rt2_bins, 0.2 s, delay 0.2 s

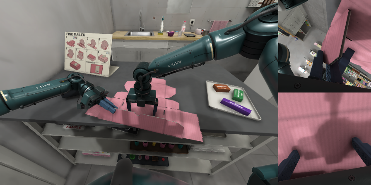R 434 -63 15, 1 0 -100, -26 -96 0, 109. L 420 62 61, -50 -76 -42, 86 -37 -35, 9. Camera 112 -10 394, 77 -10 -63, -12 -99 0

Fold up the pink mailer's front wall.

0 128 128 128 128 128 128 0 133 125 126 127 114 127 223
